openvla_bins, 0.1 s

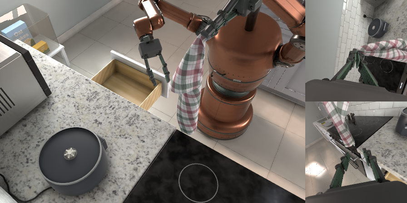R 36 -99 1041, 31 94 -17, -94 28 -19, 50. L 156 -193 655, -69 71 -9, 27 37 89, 1. Camera 1817, -1 -61 -79

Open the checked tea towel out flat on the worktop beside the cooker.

128 128 128 128 128 128 92 128 128 128 128 128 129 0
